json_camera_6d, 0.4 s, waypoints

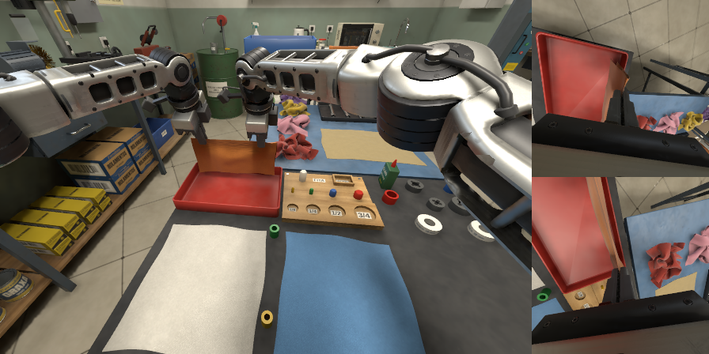R -13 -99 566, 3 52 85, 9 -85 52, 2. L -182 -110 579, 4 52 85, 10 -85 52, 2. Base. Head 0 39. Camera 438, 0 -78 -63
{"right": {"position": [-0.013, -0.099, 0.566], "rotation": [-0.995, -0.058, 0.075, 0.089, -0.851, 0.517], "gripper": 0.002}, "left": {"position": [-0.182, -0.110, 0.579], "rotation": [-0.995, -0.063, 0.083, 0.097, -0.851, 0.517], "gripper": 0.002}, "base": [0.000, 0.000, 0.000], "head": [0.000, 0.681]}

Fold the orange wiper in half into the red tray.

{"right": {"position": [-0.011, -0.092, 0.590], "rotation": [-0.995, -0.061, 0.078, 0.093, -0.855, 0.511], "gripper": 0.001}, "left": {"position": [-0.181, -0.102, 0.603], "rotation": [-0.995, -0.065, 0.080, 0.097, -0.853, 0.512], "gripper": 0.000}, "base": [0.000, 0.000, 0.000], "head": [0.002, 0.681]}
